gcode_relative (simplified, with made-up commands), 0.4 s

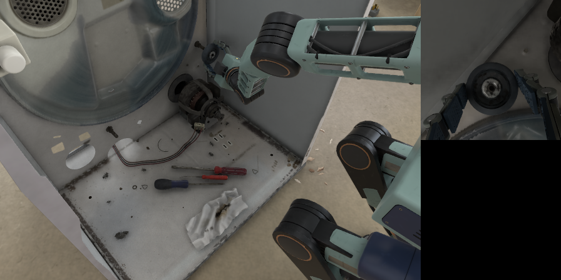R 751 -236 308, 86 -44 -25, 5 57 -82, 74. Camera 147 470 1020, 40 -46 -79, -75 -66 0

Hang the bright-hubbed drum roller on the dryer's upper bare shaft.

G91 G1 X12.1 Y-2.7 Z1.9 A-0.4 B-0.3 C0.0 S65.3
